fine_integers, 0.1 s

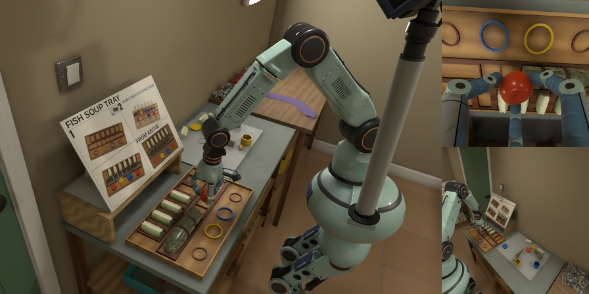R 388 278 118, 1 -1 -100, 47 88 0, 43, tips 0 -29 146, 26 15 146, -25 15 146. Base. Camera 90 1057 885, 27 -78 -56, -91 -40 11
38828,27755,11847,7601,30321,-77,4343,0,-2908,14643,2637,1539,14580,-2545,1498,14627,0,0,0

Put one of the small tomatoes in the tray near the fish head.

36706,33536,11844,7541,30390,16,2877,0,-2127,14414,1756,945,14293,-1735,1026,14352,0,-1,0
